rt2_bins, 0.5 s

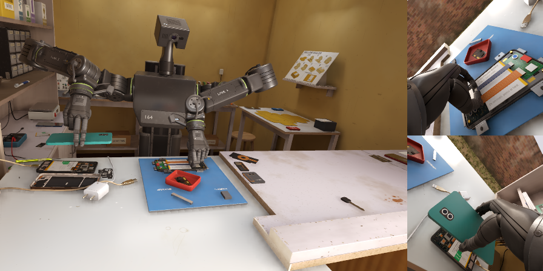R 518 -238 103, 2 -8 -100, 99 14 1, 72, tips 13 -2 105, 19 82 105, 5 82 106, -9 36 47, -19 35 43. L 487 92 13, 0 -3 -100, -99 -14 0, 4, tips 15 -28 91, 15 -51 92, 6 -37 58, -8 -34 52, -19 -35 45. Base. Camera 1260 -37 375, -93 19 -31, 16 98 12

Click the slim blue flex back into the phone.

0 128 128 128 128 128 128 75 128 128 128 128 128 128 128 128 128 128 128 128 128 128 128 131 99 128 129 128 128 255 128 124 128 129 133 128 128 128 130 128 128 130 128 129 130 128 128 128
